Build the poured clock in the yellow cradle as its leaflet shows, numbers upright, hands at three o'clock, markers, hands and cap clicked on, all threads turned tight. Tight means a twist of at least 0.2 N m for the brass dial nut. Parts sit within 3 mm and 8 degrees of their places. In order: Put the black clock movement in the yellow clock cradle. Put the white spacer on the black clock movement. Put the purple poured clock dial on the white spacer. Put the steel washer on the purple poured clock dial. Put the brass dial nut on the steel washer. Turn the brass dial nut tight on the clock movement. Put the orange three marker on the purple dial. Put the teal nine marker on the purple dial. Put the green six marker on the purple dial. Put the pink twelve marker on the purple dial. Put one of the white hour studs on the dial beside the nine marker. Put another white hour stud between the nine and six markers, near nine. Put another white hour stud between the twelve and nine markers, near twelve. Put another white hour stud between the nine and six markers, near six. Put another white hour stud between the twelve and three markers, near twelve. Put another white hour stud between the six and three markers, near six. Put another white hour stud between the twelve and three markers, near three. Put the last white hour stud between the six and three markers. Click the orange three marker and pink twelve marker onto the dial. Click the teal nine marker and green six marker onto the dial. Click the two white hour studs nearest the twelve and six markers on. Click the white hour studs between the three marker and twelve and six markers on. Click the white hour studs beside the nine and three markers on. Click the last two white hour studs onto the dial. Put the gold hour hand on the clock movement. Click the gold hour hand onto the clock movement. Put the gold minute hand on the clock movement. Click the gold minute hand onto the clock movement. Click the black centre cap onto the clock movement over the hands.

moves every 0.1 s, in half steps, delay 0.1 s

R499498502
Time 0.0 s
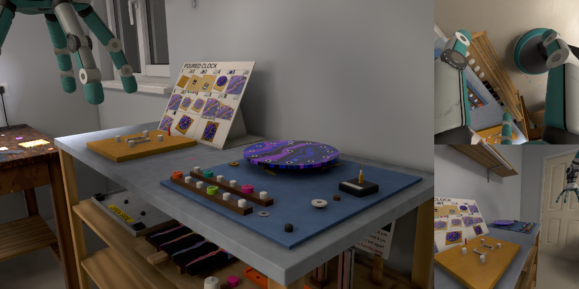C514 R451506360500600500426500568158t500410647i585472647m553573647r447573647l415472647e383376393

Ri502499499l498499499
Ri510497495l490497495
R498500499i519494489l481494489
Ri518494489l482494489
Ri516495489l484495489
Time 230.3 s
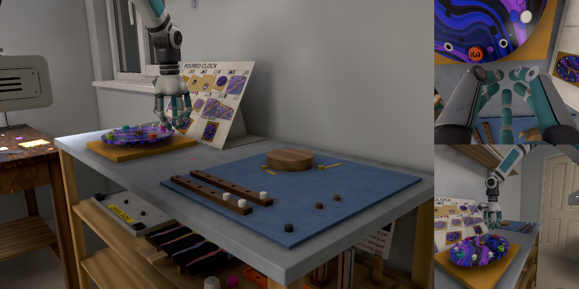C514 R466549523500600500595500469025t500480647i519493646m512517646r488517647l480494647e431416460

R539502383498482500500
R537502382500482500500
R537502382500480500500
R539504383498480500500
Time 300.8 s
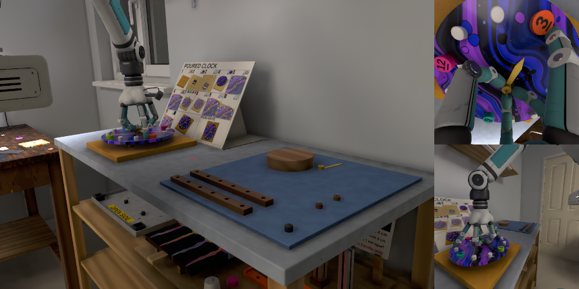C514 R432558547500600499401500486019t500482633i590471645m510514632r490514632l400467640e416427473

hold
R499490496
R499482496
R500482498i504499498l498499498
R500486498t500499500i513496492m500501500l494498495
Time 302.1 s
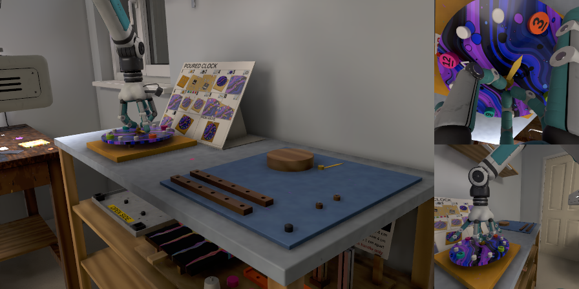C514 R432555547500600500401500486012t500486633i608465633m508512632r492512633l388463630e415425472

Rt500501500i505499496m499499500r501499500l499500499
Rt500502499i504499496m498498499r502498499l499500499
Rt500507495i502499498m495495496r504494495l501500501
Rt500500501i503499497m499500501r501499501l498499498
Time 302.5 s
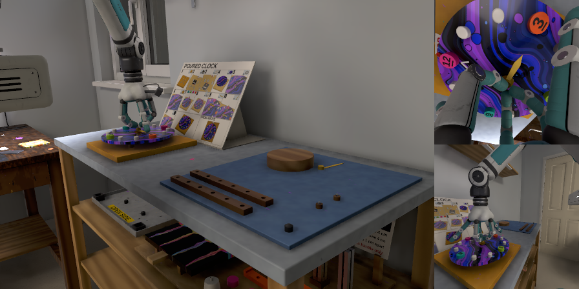C514 R432555547500600500401500486006t500490631i609465632m507509632r493509632l389464631e415425472

Rt500501500m499499499r502499499l498499498
R498500498i500500499m498500499r502499499l501501501
R498502498t500503498i497501503m497498498r503497497l505502504
R501504496t500502499i495502504r503498498l507503506
R501504496i495501504l506502505
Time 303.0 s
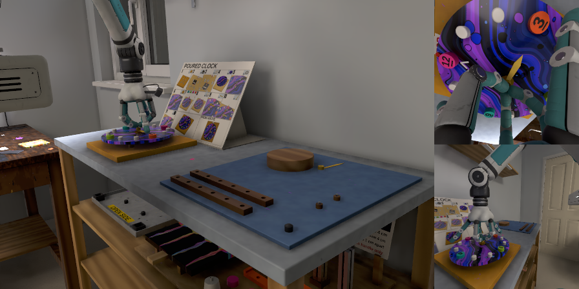C514 R432555547500600500401500486002t500492630i607465635m506507631r493507631l392465633e415425472

Rt500500501m500500501r501500500
R499504496t500499501l499499499
Ri501500499m500501501r501501501l497499498
Rt500499501i504499497r500501501l496499497
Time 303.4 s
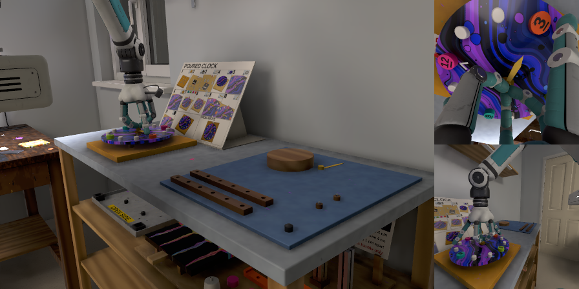C514 R432556547500600500401500486001t500492631i602466638m505507631r494507631l398467639e416426472

Ri505499496l495498496
Ri506498495m501502501l496498496
Rt500499501i505498495l496499496
R501506496i505498495l496499497
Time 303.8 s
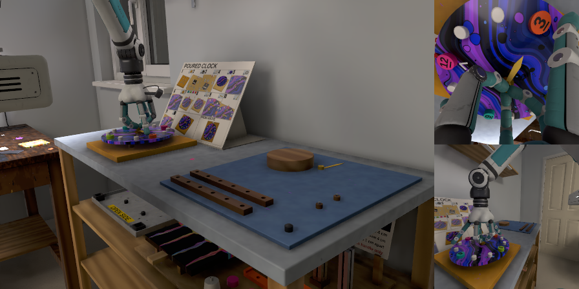C514 R432556547500600500401500486001t500492631i604466637m505507631r494507631l394465635e415426472

R501512496i505498495
R501516496l495498495
R501522496t500500501i505499496m499500501r500500501l497499497
Rt500502500i502500498m498499500r502499500l501500500
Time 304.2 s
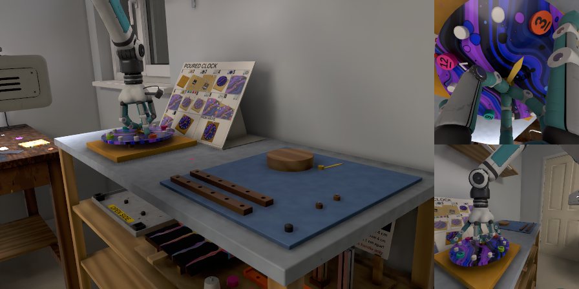C514 R432556547500600500401500486002t500492630i605465636m506507630r494507630l392465634e416426472

Rt500503499i499501501m497497499r503497499l503501502
Rt500504498i496501503r503496498l503501502
Ri496501503l502501501
Ri497501502
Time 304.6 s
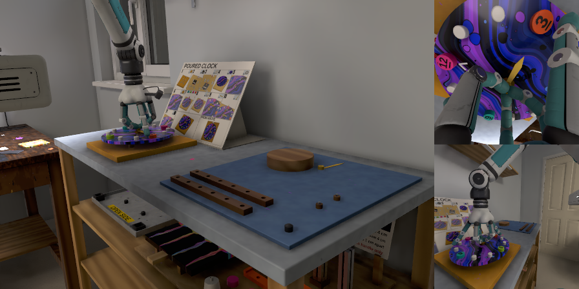C514 R432557547500600500401500486000t500493629i604466637m506506629r495507630l399467639e416427473

R501508494r503497499l499500499
R501500494
R501494496
R501490496t500502499i502499499m498499499r502498499l497499498
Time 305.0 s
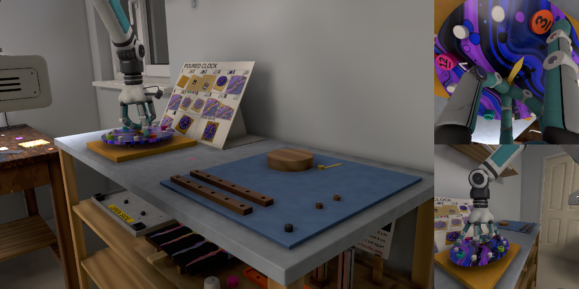C514 R432556547500600500401500486000t500493630i597468642m505506630r495507630l404469643e416426472

Rt500501499i501500499m499500499r501499499l498499499
Rt500499499m500500499r500500499l499500499
Rt500499499r499501499
Rt500499499m501501499
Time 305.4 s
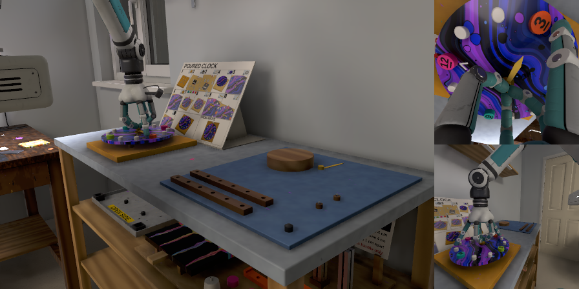C514 R432556547500600500401500486001t500492630i597468641m506507631r495507631l404469643e416426472

Rt500499499r499501499l502501501
Rt500496500i502499499m503503500r498503500l500500501
Rm502503500r498502500
Rt500496502i507498495m502503502r498503501l492497495
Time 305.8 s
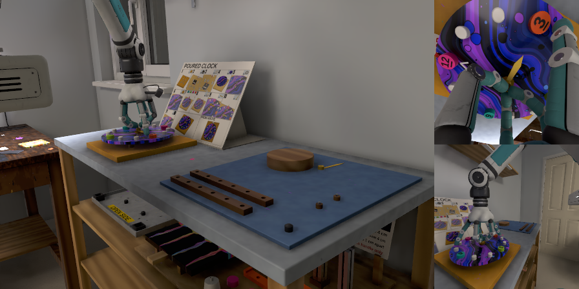C514 R432555547500600500401500486006t500489630i600468640m507508630r493509630l405470643e416425472

Rt500497502i508497494m501503502r499502502l489496492
Rt500496502i510497492m502504502r498503502l488496491
R499494496t500495501i506498495m502504501r498504501l492497493
R499490496t500497501i504499496m501502501r499502501l493498494
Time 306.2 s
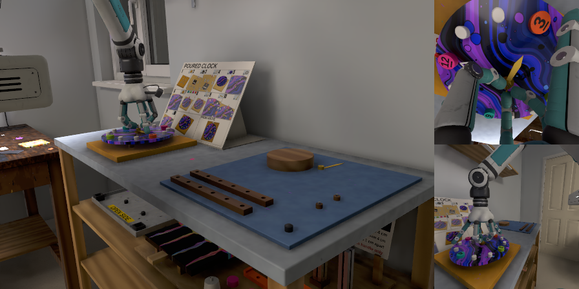C514 R432555547500600500401500486014t500485632i608465634m509512632r491512632l394466636e415425472

R501482496t500497501i504499497m502503501r498503501l494498494
R503476492r498502500l494498494
R515474468l496499496
R532478440500502500500t500499500i502499498l496499496
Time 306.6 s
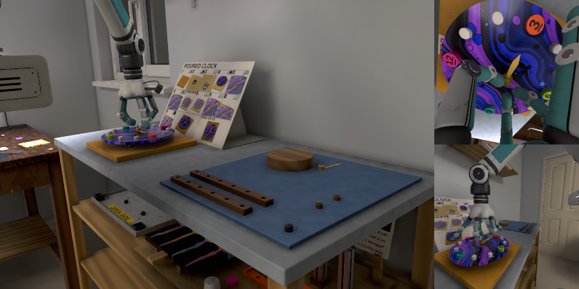C514 R433552546500600500401500486021t500481633i611464631m511515633r489515633l391465633e415423471

R548488417500504500500
R562496403500504500500
R571502400500504500500
R574506403500504500500
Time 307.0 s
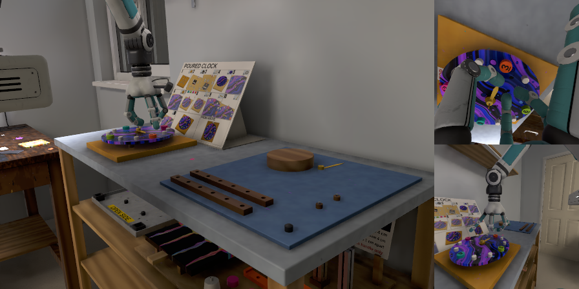C514 R445550527500600500401500489023t500480633i613463629m511516633r488516632l391465633e420413462

R580508408500504500500
R585506410
R591506415498504500500
R594506420
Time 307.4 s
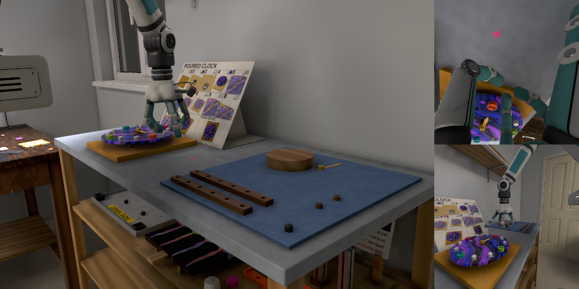C514 R463552507499600501400500492023t500480633i613463629m511516633r488516632l391465633e430409453

R597506427498504498500
R598506431500504498500
R602506435500504498500
R607506438500504500500
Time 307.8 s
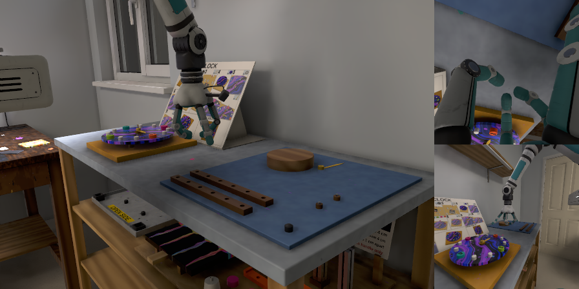C514 R485554491500600500400500495023t500480633i613463629m511516633r488516632l391465633e442410446

R609506443498504500500
R610506447498504498500
R611506453500504498500
R613506455500504498500
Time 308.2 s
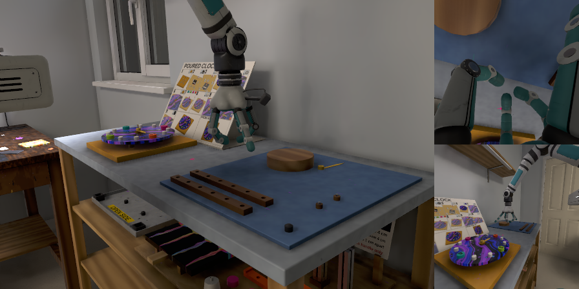C514 R510555479500600500400500498023t500480633i613463629m511516633r488516632l391465633e454415440

R616504460500504498500
R617504464500504498500
R617506466500504498500
R612506470500504498500
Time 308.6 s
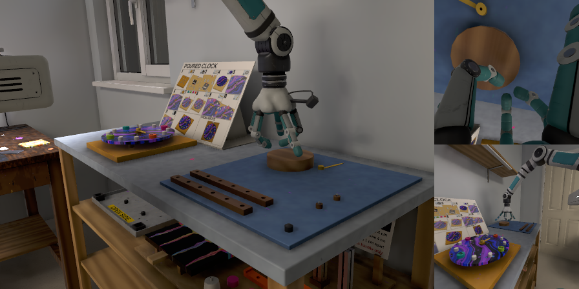C514 R536557471500600500400500501023t500480633i613463629m511516633r488516632l391465633e466426434

R599504476500504498500
R582502481
R557500487500502498500
R534500493
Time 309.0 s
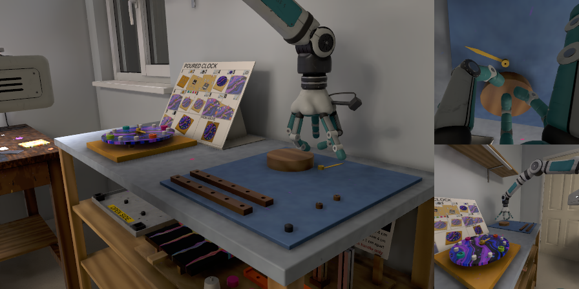C514 R557558466500600500400500503023t500480633i613463629m511516633r488516632l391465633e476442431

R512498498
hold
hold
hold
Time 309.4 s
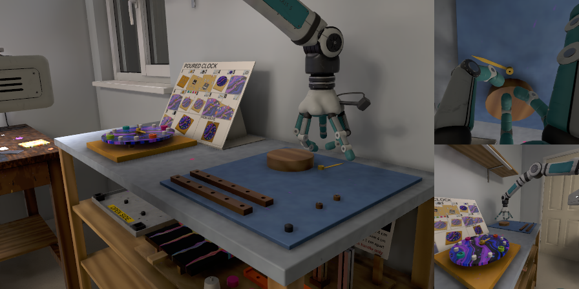C514 R560558466500600500400500504023t500480633i613463629m511516633r488516632l391465633e478446430

hold
hold
R498498500
hold
R498498500
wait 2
R496500489498500502500
R492500476
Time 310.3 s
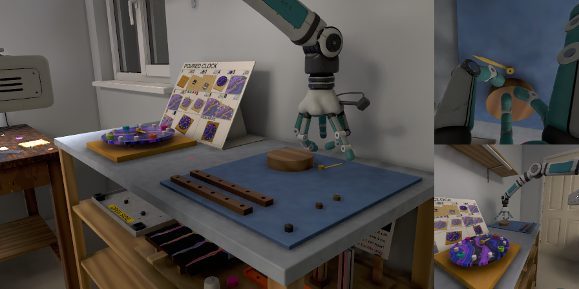C514 R560558466500600500400500504023t500480633i613463629m511516633r488516632l391465633e477446430

R485502457498500502500
R478504436496500501500
R473508417494500501500
R470510410491500503500
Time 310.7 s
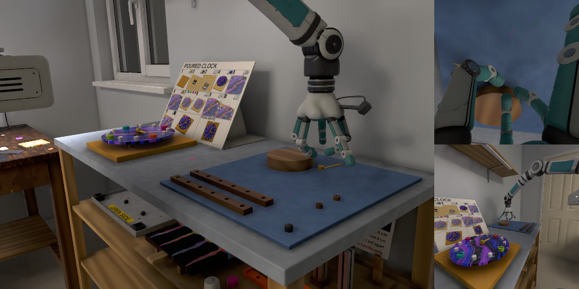C514 R557559455499600497400499504023t500480633i613463629m511516633r488516632l391465633e477442427

R471512416493500503500
R475514431494500501500
R483514455496500501500
R491512478
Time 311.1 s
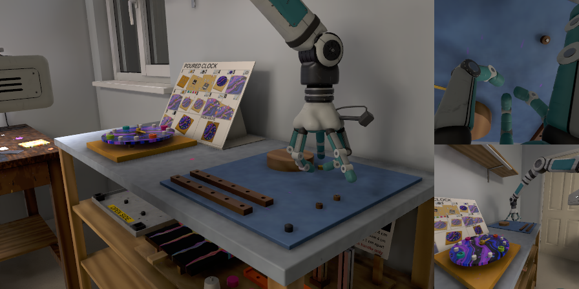C514 R551563438498600493400498504023t500480633i613463629m511516633r488516632l391465633e477435420

hold
R498500498
hold
hold
R498506500
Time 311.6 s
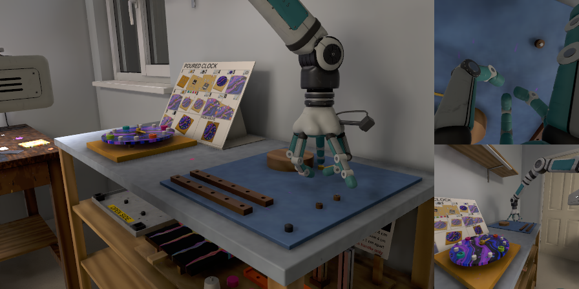C514 R550564436497600492400497504023t500480633i613463629m511516633r488516632l391465633e477435419

R498514500498500500500
R498514500
R498510500l498499498
Rl498498498
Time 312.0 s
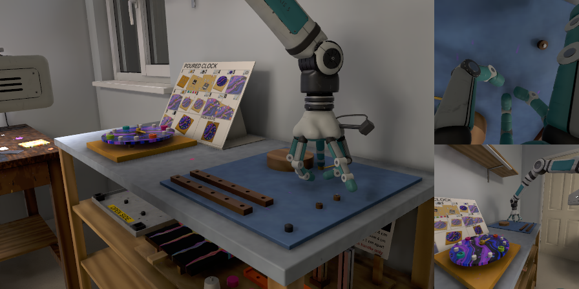C514 R551566436498600492400498504023t500480633i613463629m511516633r488516632l390465632e478437420

Rl498498498
Rl498498497
Rl497499497
hold
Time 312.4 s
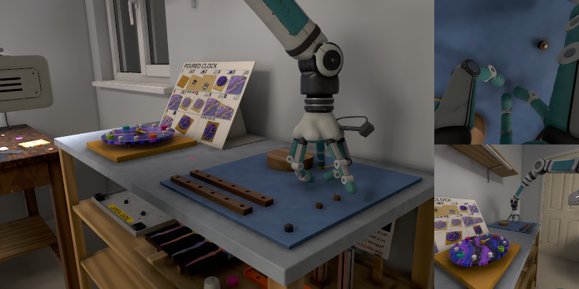C514 R551567436498600492400498504023t500480633i613463629m511516633r488516632l387463629e478437420

Rl497499496
R499500496
R499500492l498499497
R501500484l499499498
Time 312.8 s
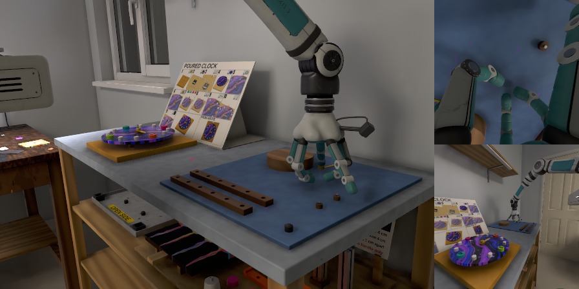C514 R551567436497600492400498504023t500480633i613463629m511516633r488516632l386463628e478438420

R504500476l500499499
R507498469
R509498467l500500499
R509500471l500500499
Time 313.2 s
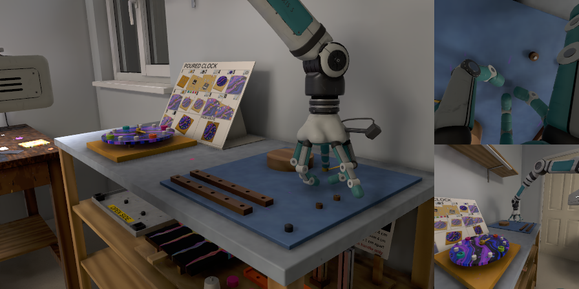C514 R552567430497600492400498504023t500480633i613463629m511516633r488516632l386463628e479438417

R506500475l501500499
R503500480
R502500488l500499498
Rl499499497
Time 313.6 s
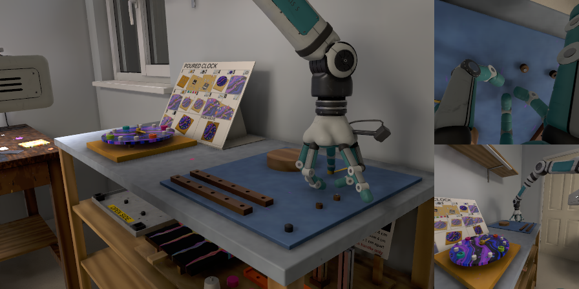C514 R554567426497600492400498504023t500480633i613463629m511516633r488516632l386463628e480438414

R498496498l498499496
R498490500l498498496
R498486500l497498495
Rl497499496
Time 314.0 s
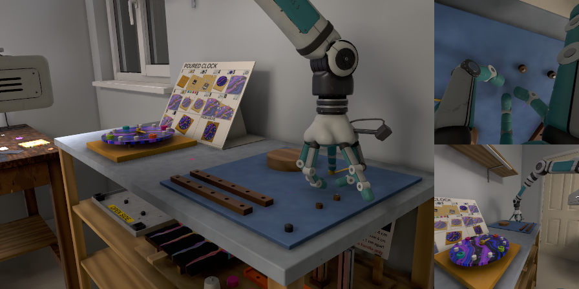C514 R554566425497600492400498504023t500480633i613463629m511516633r488516632l387463629e480438414

Rl498500498
R498498500
hold
R498496500l498499498
R500486502500504500500
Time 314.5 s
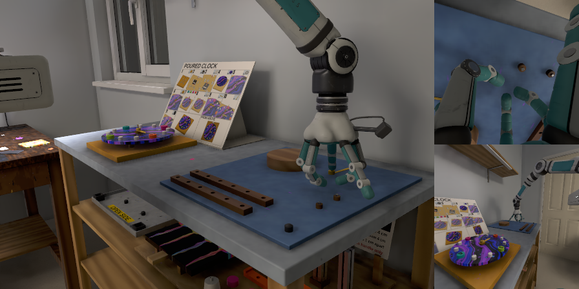C514 R554565425497600491400497504023t500480633i613463629m511516633r488516632l388464630e479437414

R503476509502512500500
R511474530504534499500l499500499
R521478556505558497500
R530484578505576495500
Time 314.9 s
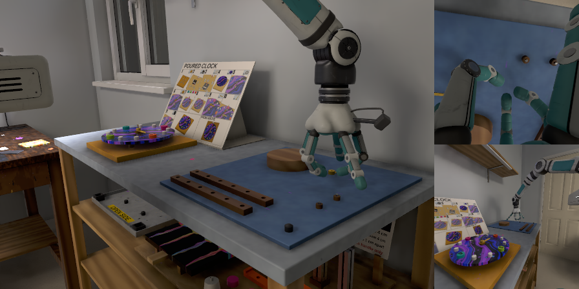C514 R556561430496600494403498523023t500480633i613463629m511516633r488516632l387463629e479436415

R534486589505588495500
R533488584505582495500
R527492569505568495500
R517494547503548494500
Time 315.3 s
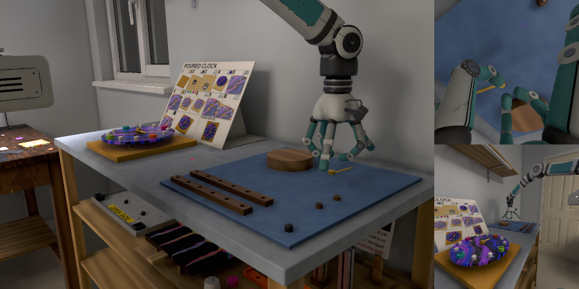C514 R564559449498600499434500575023t500480633i613463629m511516633r488516632l388464630e480444422

R510494528501530496500
R504496511500514498500
hold
R498498500
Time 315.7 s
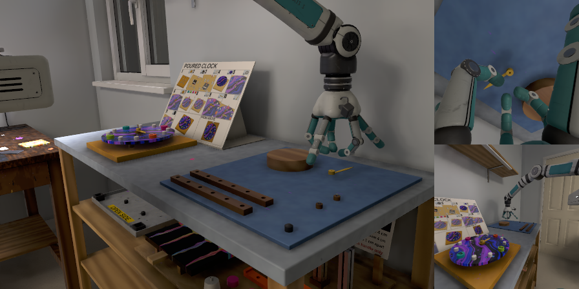C514 R566558454500600499450500587023t500480633i613463629m511516633r488516632l389464630e480448425

hold
R496500499
R494508497502496500500
R491518494502492500500
R491528494500492498500
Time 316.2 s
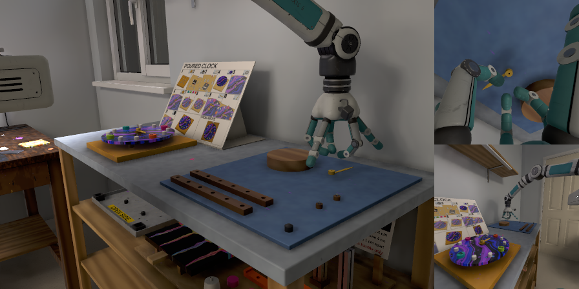C514 R565560454500600500448500585023t500480633i613463629m511516633r488516632l389464630e480448425

R490532496500494498500
R492532497500496500500
R496528497
R498522500
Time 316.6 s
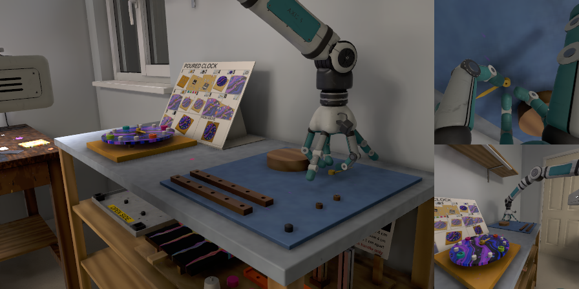C514 R564567454500600500445500583023t500480633i613463629m511516633r488516632l389464630e481451425

R498514500
R498506500
hold
hold
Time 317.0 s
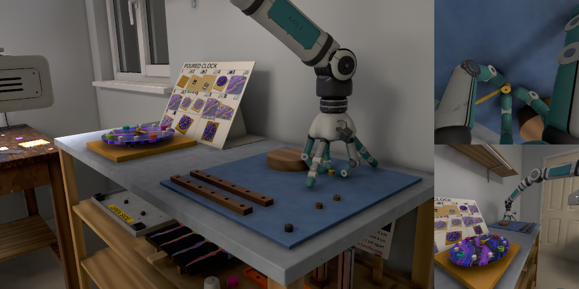C514 R564570454500600500445500583023t500480633i613463629m511516633r488516632l389464630e481454425

R498498498
R498500498
R498502498
R498502500
R498502500t500502500m499499500r501499500
Rt500505500m497496500r503497500
hold
Rt500504500m497496500r503496500
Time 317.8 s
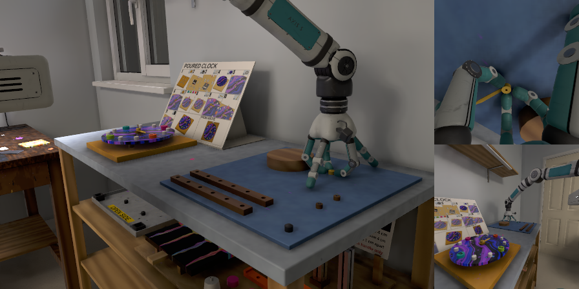C514 R564570454500600500445500583017t500484632i613463629m510514632r490514632l389464630e481454425

Rt500504500m497496500r503496500
Rt500500501m499499501
Rt500500499m500500499r500500499l499500499
Rt500502498i497501502m499498498r501499498l501500501
Rt500504497i494502505m498498498r501498498l505501504
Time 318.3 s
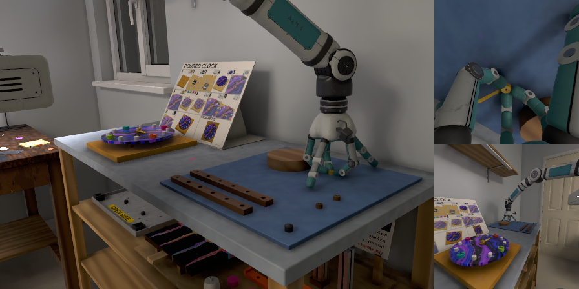C514 R564570454500600500445500583012t500486632i613463629m508511632r492511632l389464631e481454425

Ri494502505l507502506
Ri494502505l507502506
Ri494502505l506502505
Ri494502505l507503506
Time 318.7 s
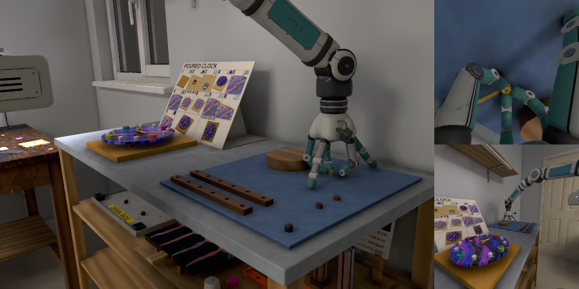C514 R564570454500600500445500583011t500487632i608465633m508511632r492512632l393465634e481454425

hold
R496494499
R496482499i494502505m499497498r502497498l507502505
R489462502i494502505
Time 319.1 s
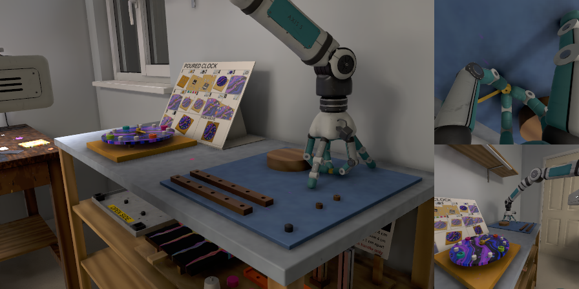C514 R564569454501600500445500583011t500487632i605466636m508511632r492511632l397467637e481454425

R476444508i494502504
R452442521500498500500i496501503r502498498l503501502
R430452531
R419466538i498501501l503501502
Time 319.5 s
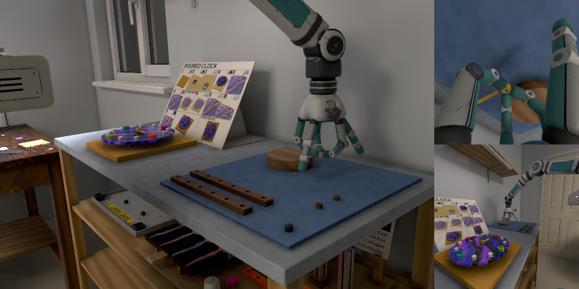C514 R556559457501600500444500583011t500487632i599468641m508511632r492511632l402468641e478442426

R414478541500498502500i501500500
R412486543
R412490543i498500501
R412492543500498500500
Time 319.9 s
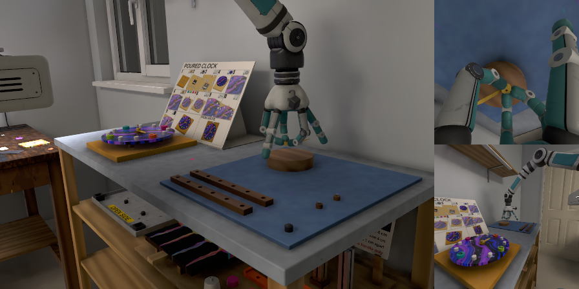C514 R538554467500600500443500582011t500487632i599468641m508511632r492511632l404469642e469427431

R414494545
R415494547
R415494547502498502500t500502499i498501501
R415494547
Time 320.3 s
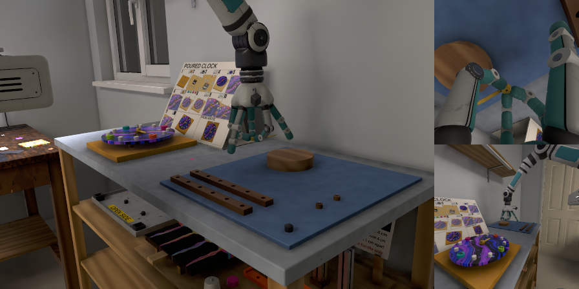C514 R518553477501600500442501582011t500487632i596469642m508511632r492511632l404469642e460419437

R417494549500498500500
R419494552t500503498i498501501m498498498
R419494552500498502500
R421492552
